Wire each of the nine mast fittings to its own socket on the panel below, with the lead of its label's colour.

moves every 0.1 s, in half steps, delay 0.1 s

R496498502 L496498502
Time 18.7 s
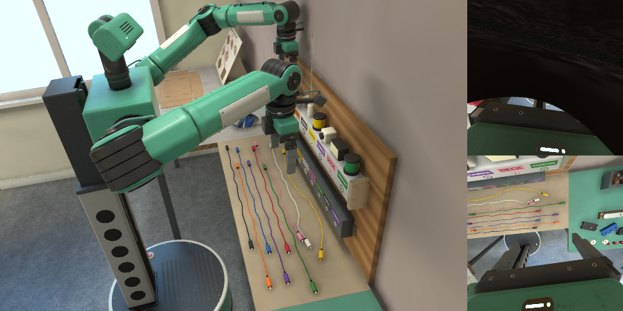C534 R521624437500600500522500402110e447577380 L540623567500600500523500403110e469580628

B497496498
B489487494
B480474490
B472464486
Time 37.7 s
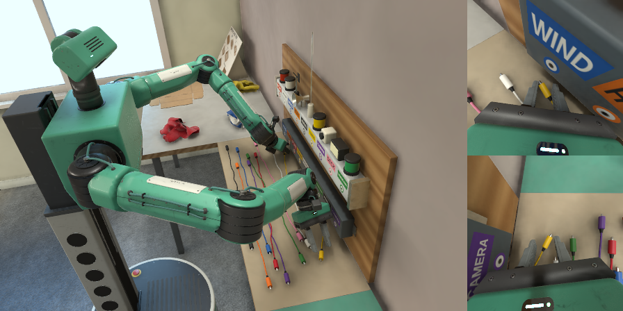C534 R550713439522583448407501462038e492630395 L538721586548575546570499429028e458627618

L498500502500500502490
hold
hold
L498500500500498502500
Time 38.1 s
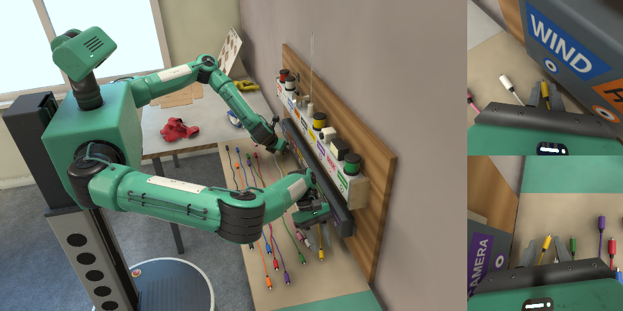C534 R550713439522583448407501462038e492630395 L538720586548575546570499428019e458627618

L498500500500498502491
L498500500500498502491
L498502500500498502493
L498502502500498502493
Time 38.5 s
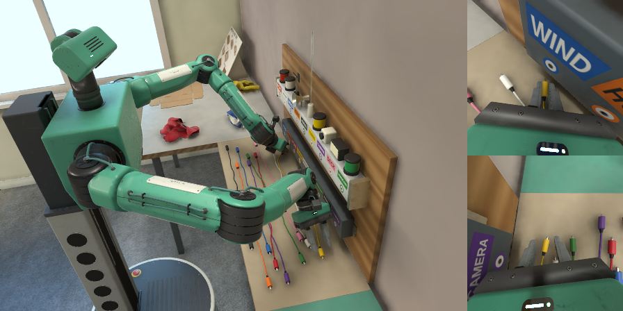C534 R550713439522583448407501462038e492630395 L538720586547575546570500429014e458627618

L498502502500500502493
hold
hold
hold
R497512510498504498494
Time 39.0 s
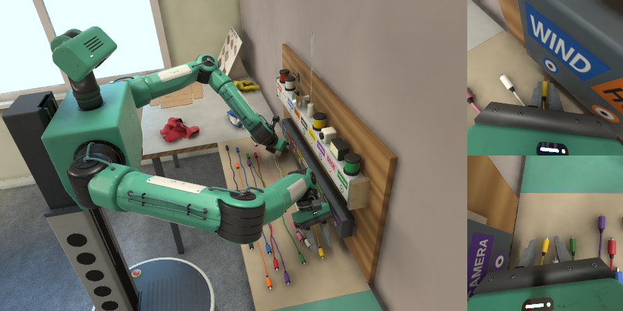C534 R550713439522583448407501462038e492630395 L538720586547575546570500428013e458627618

R496526519498506498500
R496528517498504500500
R499520504
R500514498
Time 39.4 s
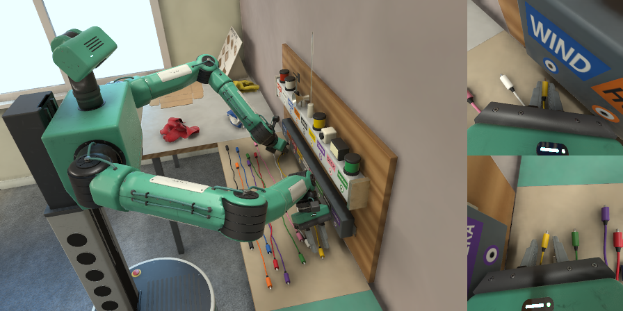C534 R549719441520582446406500465032e493634399 L538720586547575546570500428013e458627618

R500508498
R498504500
hold
hold
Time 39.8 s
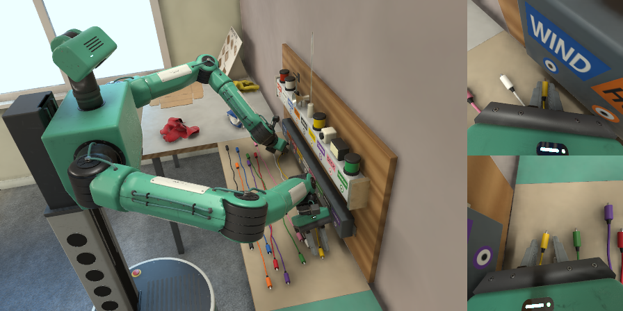C534 R549720441520582446406500465032e493635400 L538720586547575546570500428013e458627618

R498498500500500500468
hold
hold
hold
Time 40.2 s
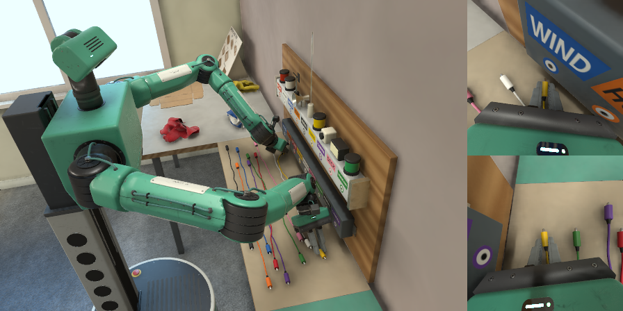C534 R549720441520582446406500465013e493635400 L538720586547575546570500428013e458627618

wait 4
R498498502
hold
hold
hold
R498490500 L498496500
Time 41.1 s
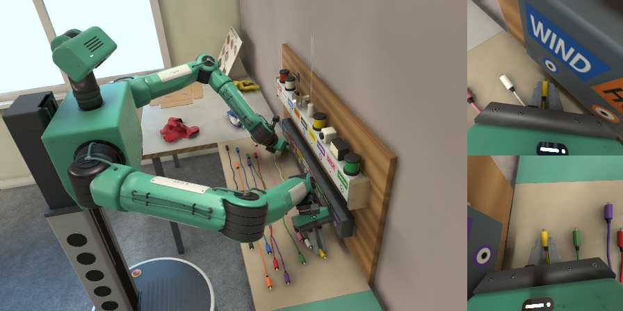C534 R549720441520582446406500465013e493635400 L538720586547575546570500428013e458627618

R499478504 L498488498e505490495
R496464515500492500500 L493474493
R491454525500480500500 L490466483
R490448542500472498500 L482476468500502500500
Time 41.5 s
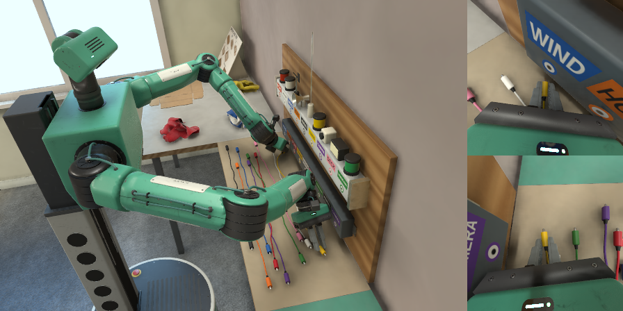C534 R549715444523582447408500461013e493631399 L537717585547575546570500429013e458624618

R489444554500466500500 L480486454500508500500
R488442558500462500500 L483490446500514500500e512494484
R487440554500462500500 L486492443500520500500e510492486
R489438550500462500500 L488490441500522500500e509494489
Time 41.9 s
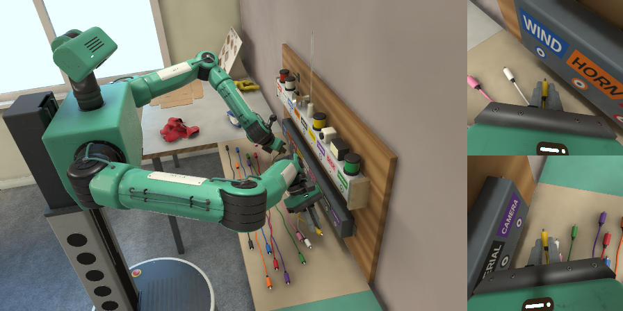C534 R547703455536582455422501438013e494623400 L534714576550575542564500424013e460622616

R489436550500462500500 L492486443500522500500e510496486
R488434548500462500500 L496482444500522500500e513490480
R488434548500462500500 L498480444500522500500e512488482
R486434546500462500500 L500476443500522500500e510488485
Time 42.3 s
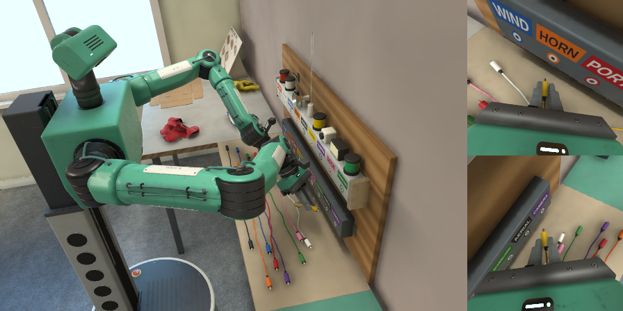C534 R545689466548581467442500418013e493615399 L532712563556575534551501414013e462620613

R486430548500462500500 L505468447498520498500e508484487
R486434548500462500500 L503470449498520500500e510486483
R489434550500462500500 L503470449500522500500e508484485
R487434550500462500500 L505470447500522500500e510486483
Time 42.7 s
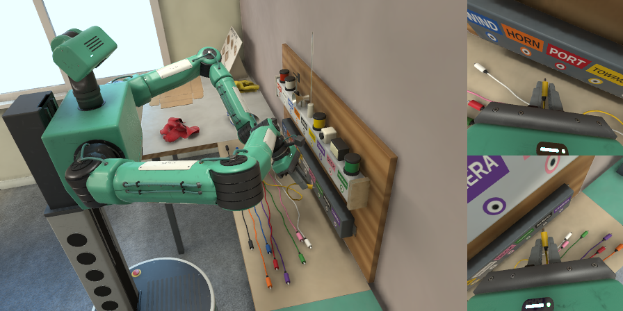C534 R542675477555581482468500405013e491607399 L533706552561576524536500407013e463616610

R485436553500462500500 L503472447500522500500e510488483
R487438556500462500500 L501474445500522500500e511486478
R490444558500462500500 L501478447500520500500e511488478
R495454555502464500500 L508484456500518500500e510496483
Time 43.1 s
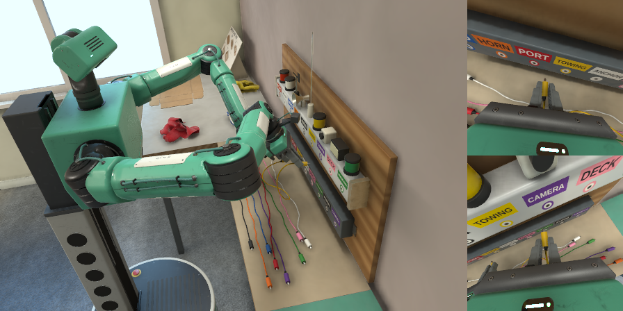C534 R540661489558581498497500400013e490600400 L534700540564576514521500402013e465612606

R502468546502468500500 L516492472498516498500e507502489
R508482529500478500500 L516498486
R512494513500488500500 L510500497500504500500
R508498503 L504498501
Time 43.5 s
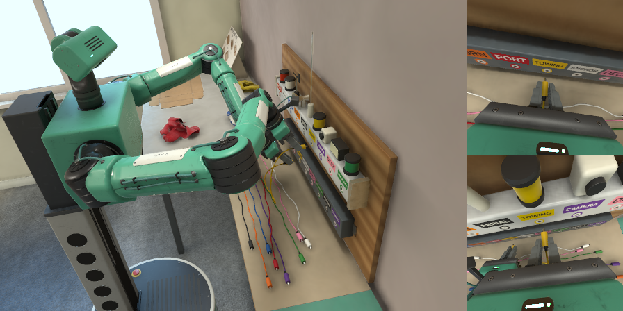C534 R541656497557582510517500401013e491599401 L538699535565575507512499401013e466612605

hold
hold
hold
hold
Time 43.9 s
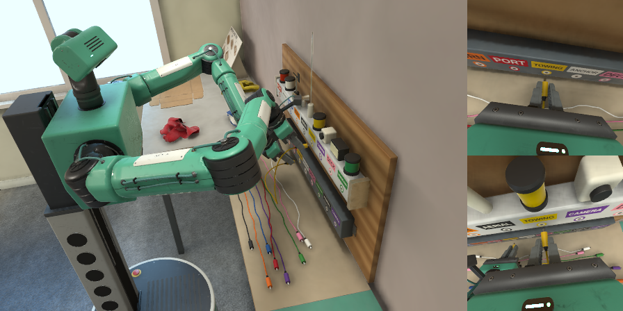C534 R542656497557581511518500402013e491600401 L538699535565576507511500401013e466612605

hold
R498494502 L502496498
R499492504 L506492497
R503492504 L510492501
R508496503 L510496503
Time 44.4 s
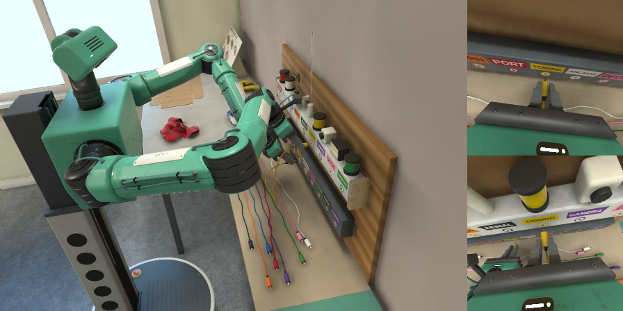C534 R542655498557582511518500402013e491599401 L540698534565576507511500401013e466612604

R510498503 L510498503
R510498503 L510498503
R512498502 L512498502
R519498504 L517498504
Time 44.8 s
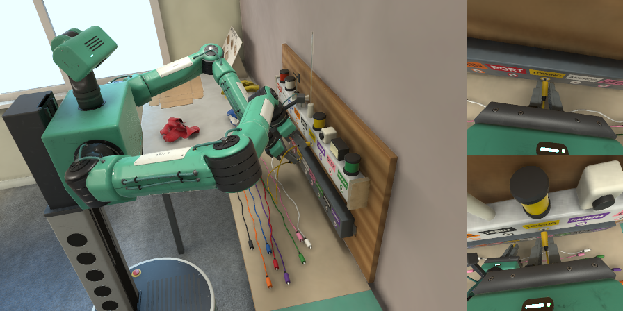C534 R545655498557582511518500402013e491600403 L542698535565576507511500401013e467612604

R523498503 L523498505
R527498502 L529498504500500498500
R527498502 L527498504e506498487
R525498503 L523496503e503498494
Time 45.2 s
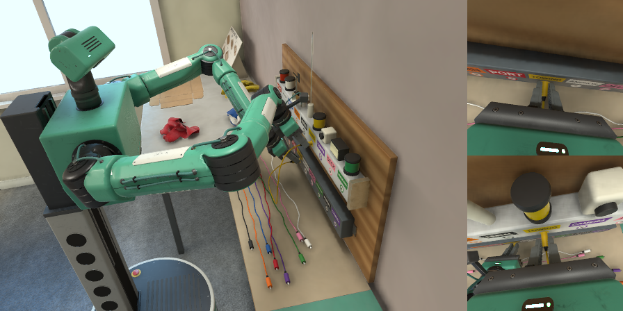C534 R546655498555583510518500402013e492600404 L544698535563577507511500401013e467612602

Le502504498
hold
hold
hold
R516498502 L514496502
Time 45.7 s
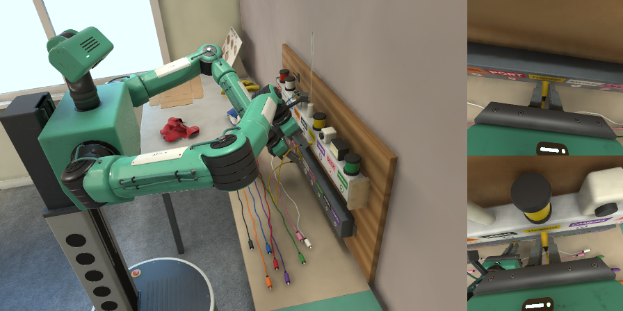C534 R546655498555583510518500402013e492601404 L544698535563577507511500401013e467613602

R510498501 L508496501
R506498499 L502496500
R504498499501500496510 L500496500499500496513
R504498499501500496508
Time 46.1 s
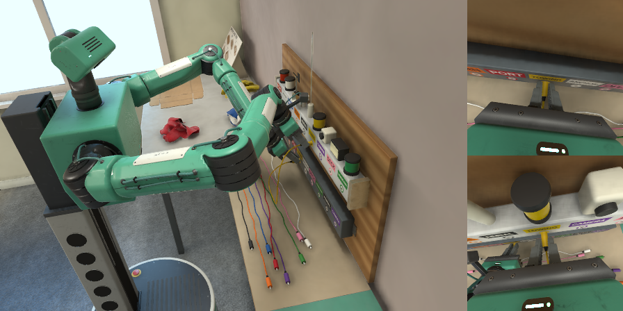C534 R546655498556582510518500402014e492600403 L544698535564577507511500401015e467613603

L498498500
hold
R494496499
R490490499 L494494501
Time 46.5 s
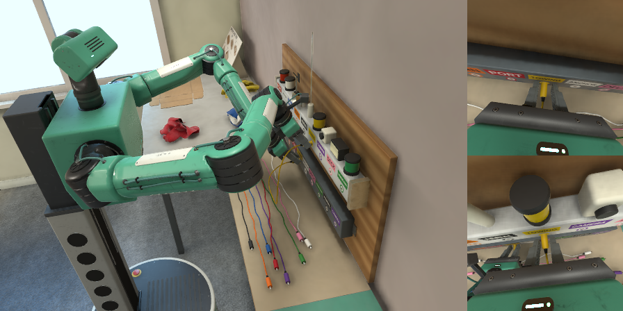C534 R547655498557581511518500402021e491600403 L544698535565576507511499401026e467613603

R482484498 L488488500
R465472493500506500500 L475476497500496500500e496484503
R452468486500516500500 L466468501500490500500e496478501
R439488470500526500500 L464464517500480500500e493478505
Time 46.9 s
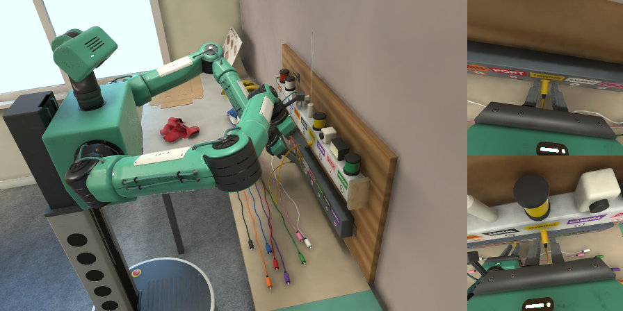C534 R542651497558581509515500401021e490597402 L541695535564576508513499401026e466609604

R435516454500532500500 L467472537498470502500e489482512
R448540443500536502500 L475486552496466503500
R463552438500538502500 L484500561498466502500
R471562437498538500500e502520488 L491510566498466502500
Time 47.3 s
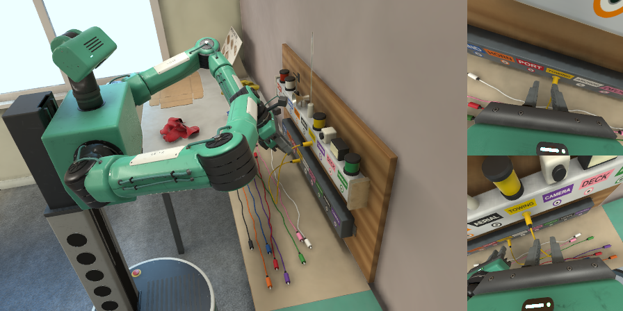C534 R530655487558582495490501400021e489598398 L534690544560577521535498406026e463607608

R477564438498536500500e503522490 L491514566498466502500
R484566440500536500500 L489518564498468502500
R486568439500538500500 L488518562498468502500e494514513
R488568443500538500500 L486520562499466504500e494512513
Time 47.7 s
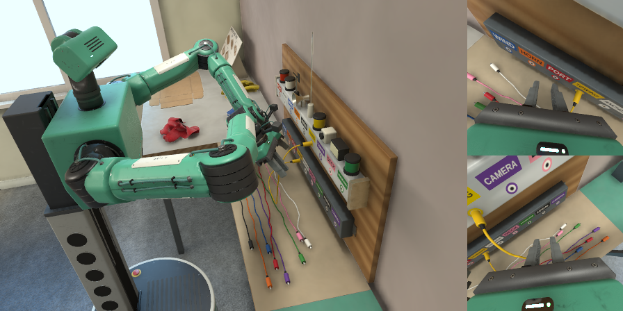C534 R526670474554581479463501407021e489604395 L533694558552578534557498418026e461610612

R492572445500536502500 L486522562499466504500e495516511
R495572446500536500500 L484524561498466502500e495518511
R497574448500538500500 L484524561498466502500e494520513
R499574452500538500500 L482524559498468502500e494522513
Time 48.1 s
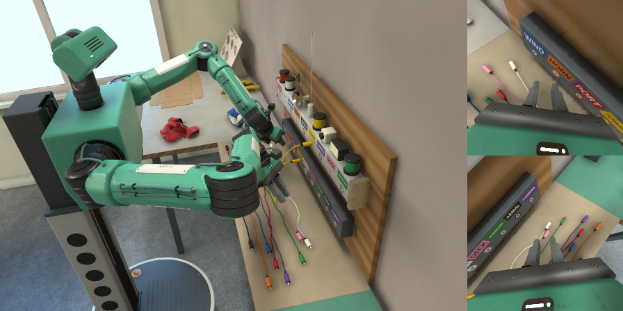C534 R525686462546582465439501421021e490613393 L530699571540580544576498435026e459613616

R502576455500536500500 L482524559498468502500e493518511
R507576463500536500500 L482524559498468502500
R516578468500536500500 L484524559498466502500
R532568484500536500500 L483526557498466502500
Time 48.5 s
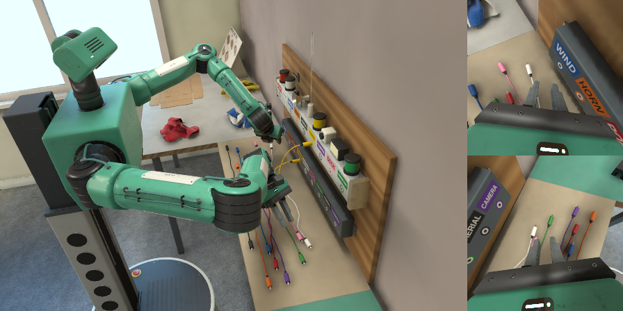C534 R527703452534582454419501441021e491624394 L527705585526582552590499456026e457617619

R546556496500536500500 L483528555498466502500
R551536503500534500500 L484524549500468502500
R549518505500530500500 L487522536500474502500e504518497
R537506505500520498500 L491516521500482502500e503508495
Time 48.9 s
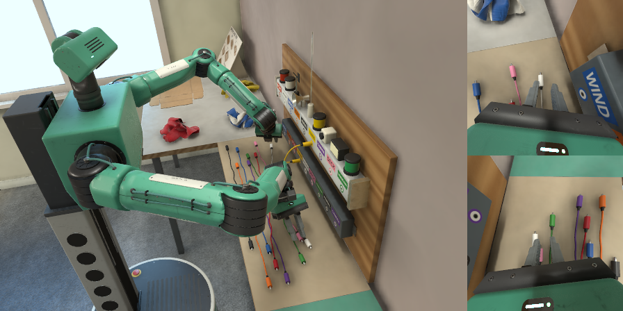C534 R537714451520582446406500465021e495631403 L524711596511582556598501479026e456622621

R523502503500510498500 L495510511
L496504503500498500500
hold
R498498500500500500500
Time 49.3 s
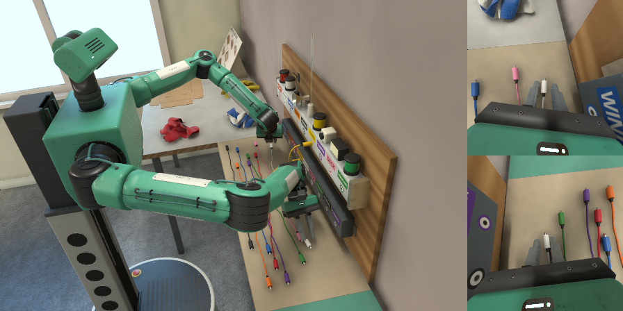C534 R541715452517582445404500472021e495633405 L523714598508582556599501485026e456622620

hold
hold
hold
hold
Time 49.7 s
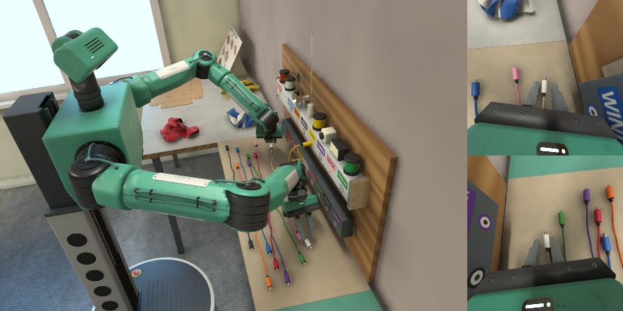C534 R541715452517582445404500472021e495633405 L523714598508583556599501485026e456622620

hold
L500496498
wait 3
R497504494502502500500 L496516503500500498500e507506493
R499510490502504500500 L497532505501500496500
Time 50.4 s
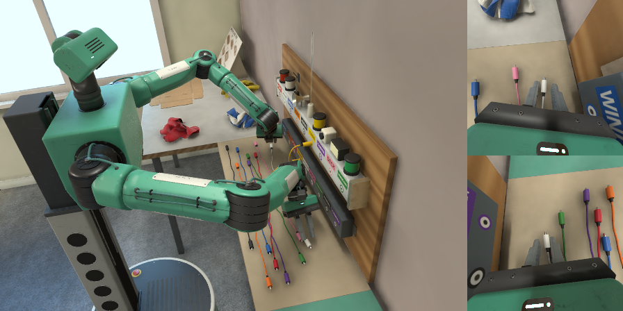C534 R541715452517582445404500472021e495632405 L523714598508583556599501485026e456623620

R499516490 L498532502
R497520494 L498524502
R500512498 L498512502
R498508498 L498508500
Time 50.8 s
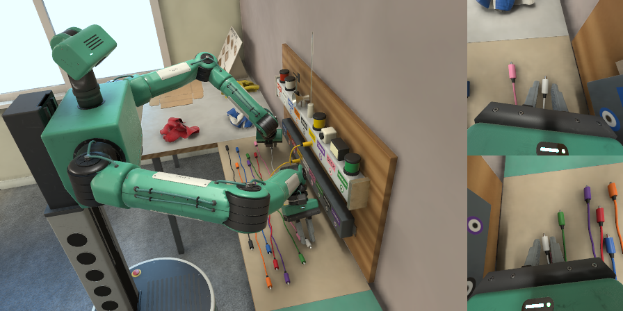C534 R541719450516582445404500473021e495634405 L523720599509582556599500485026e457626619

hold
hold
R498498500500500500479 L498498500500500500474
L498498500
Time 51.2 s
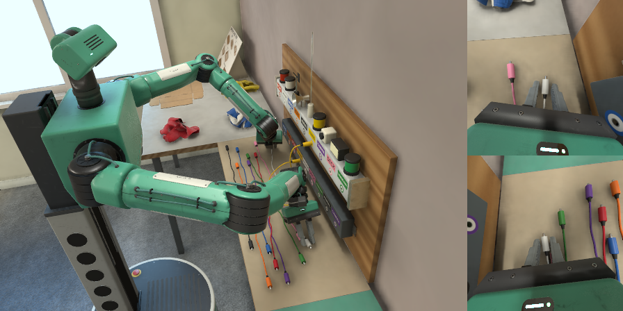C534 R541720450516582445404501473021e495634405 L523721599509582556599500485026e457626619

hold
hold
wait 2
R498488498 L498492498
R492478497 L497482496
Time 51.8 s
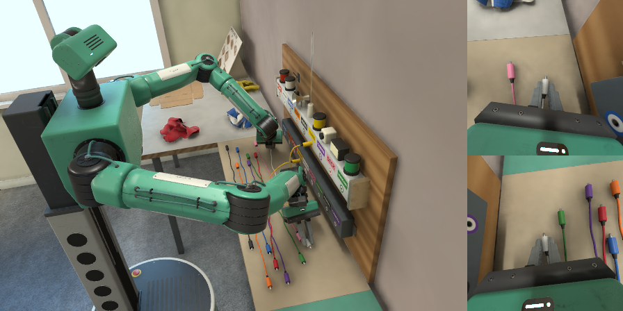C534 R541720450516582445404500473013e495634405 L523721599509582556599500485013e457626619

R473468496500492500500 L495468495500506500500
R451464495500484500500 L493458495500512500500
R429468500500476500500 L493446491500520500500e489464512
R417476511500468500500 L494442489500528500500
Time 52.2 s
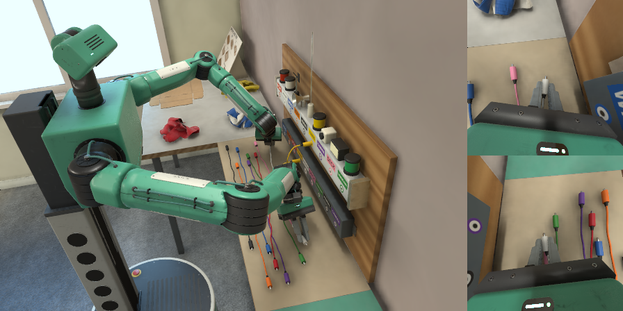C534 R534713450520582447406501465013e493629398 L522714598513582556598500478013e455620622

R419480531500464500500 L499438490500532500500
R426482548498464500500 L503442490500532500500
R436476565498464500500 L509440489500532500500
R443472572500464500500 L511440488500532500500e480464513
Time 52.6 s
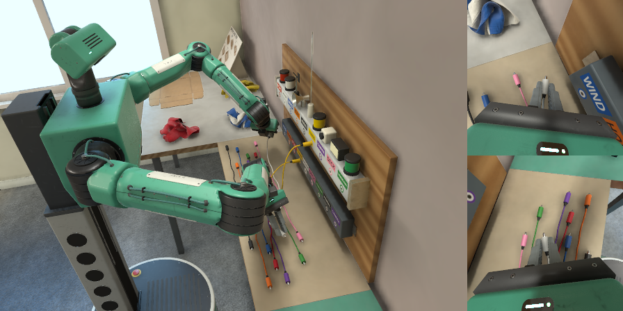C534 R517709458534582453419501441013e494626400 L523701595525582551590500456013e449613627

R454468579500462500500 L510438486500532500500e479464511
R463464582500464500500 L508438483500532500500e478470513
R475460586500464500500 L507440481500532500500e478472513
R488460590500464502500 L505440481500532500500e479474511
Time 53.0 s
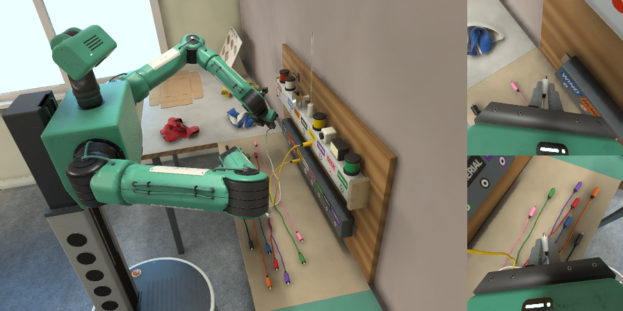C534 R508702476546581465438501421013e497622412 L525688592537582543576499435013e444605630

R502462591500464500500 L503440479500532500500e476474513
R516462589500462500500 L503440475500532500500
R532470586500462500500 L500442472500534500500
R547478580502464500500 L500442472500532500500
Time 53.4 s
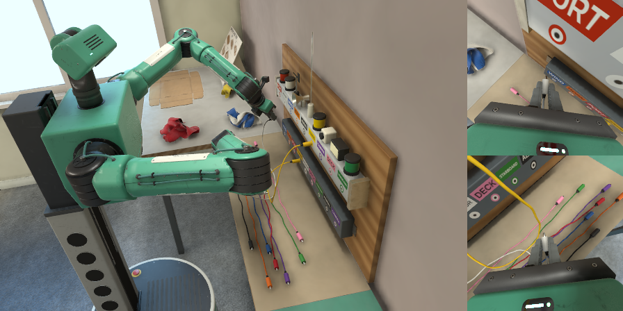C534 R510694496554582478463500407013e498616423 L526676588547582533558499419013e438600633

R560490573502464500500 L498442470500532500500
R571500565502462500500 L496444468500532500500e479478507
R578514554502462500500 L491446467500532500500e479478507
R580522540502462500500 L491448465500532500500e483484506
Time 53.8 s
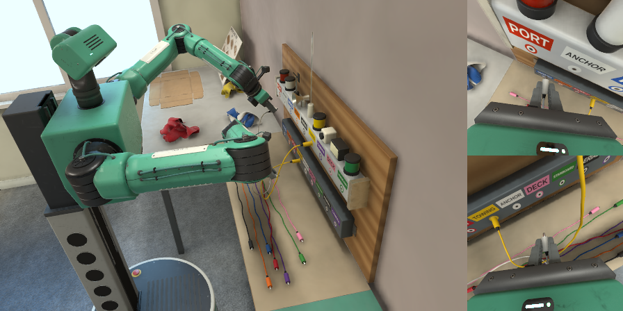C534 R524693512557582494489500401013e499616428 L526664582553582520536499407013e432595636

R574522528500466498500 L498456470500532500500e487490506
R563518518500470498500 L505466475500528500500
R544510508502480500500 L510482486500518500500
R528502500502490500500 L511492494500510500500
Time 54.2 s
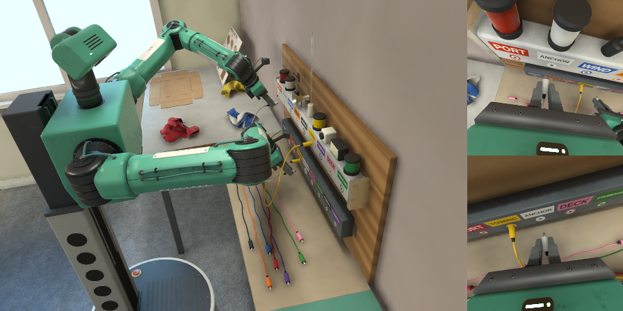C534 R539697518557582507513499401013e499618427 L526656576556582508515499401013e430594637

R512500498
hold
L498498498
hold
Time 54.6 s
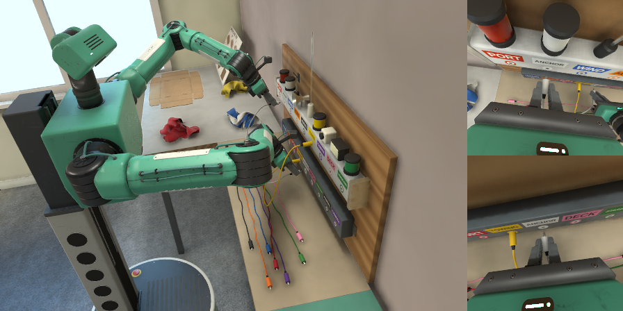C534 R542698518557581509516500401013e499619427 L528655576557582506512499401013e430594637

R498498498
hold
hold
L497498496
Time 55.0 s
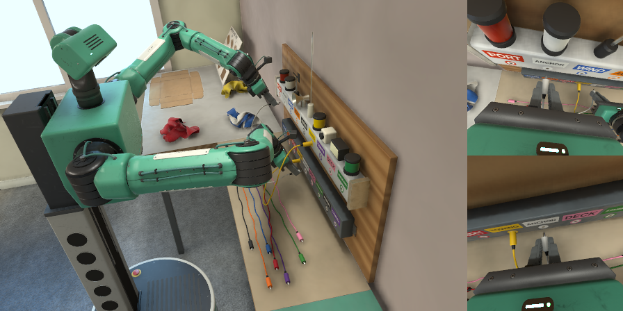C534 R542698518557581509516500401013e499619427 L528656576557582506513499401013e430594637

hold
hold
hold
hold
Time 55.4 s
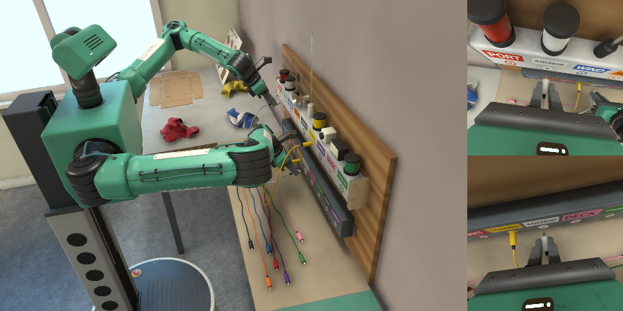C534 R542698518557581509516500401013e499619427 L528656576557582506513499401013e430594636

hold
hold
hold
R502498498499500508500 L508498499
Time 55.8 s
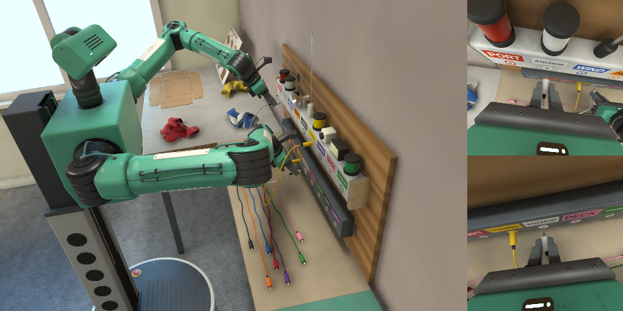C534 R542698518557581509516500401013e499619427 L528656576557582506513499401013e430594636

R506498499498500516500 L518500500
R508498499499500520500 L518500500502500500500
R506500497498500518500 L514498500
R508498499497500510500 L510496499
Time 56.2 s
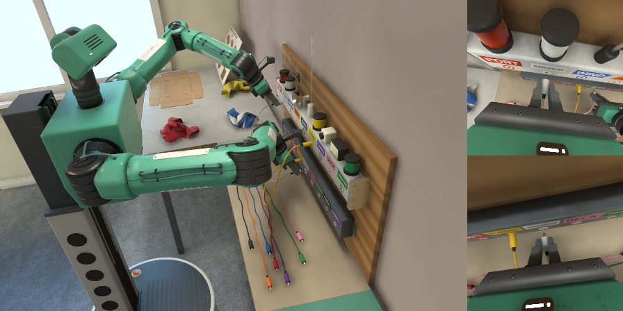C534 R543698518547588508516501401013e499619428 L531656576556582507513500401013e433594635

R510498499499500504500 L510496499500500498500
R510498499 L514496500
R512498498 L518498502
R516500500 L522498501
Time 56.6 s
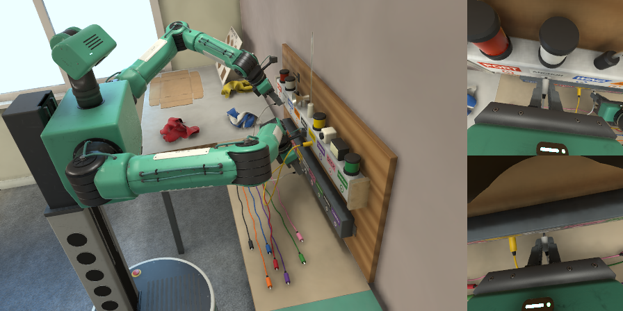C534 R545698519544589507516500401013e499619429 L533656577556582507513499401013e434595634

R520500501 L525498503
R525500503 L525498503
R529500504 L527498502e511496490
R527498502
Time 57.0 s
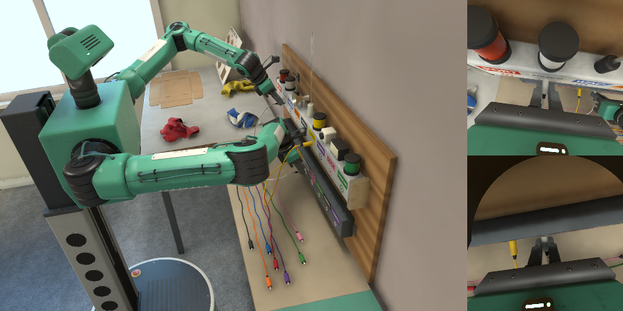C534 R547698519543590507516500401013e499620431 L534656577555583507513500401013e436594633

R529500502 L527498502
hold
R529500502
hold
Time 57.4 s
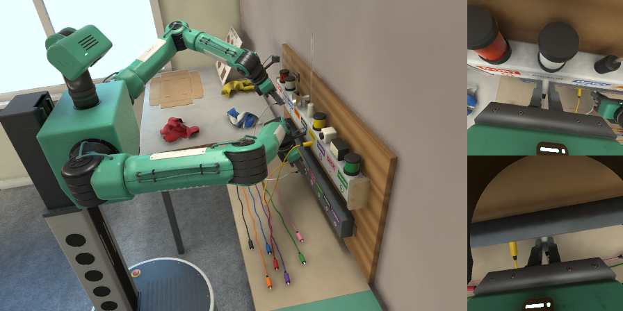C534 R547698519542591506516500401013e499621431 L534656577555583507513500401013e436594633

hold
R520500501 L518498500
R512500500 L508498499
R508500499 L504498497
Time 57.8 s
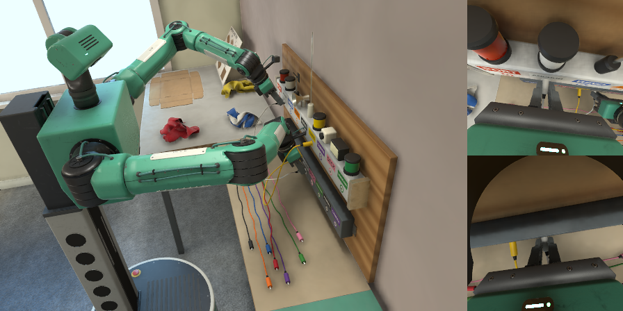C534 R547698519542590506516500401013e499620430 L534656577555583507513500401013e435594633

R504500497501500496511 L500498498499500496511
hold
L499498496
hold
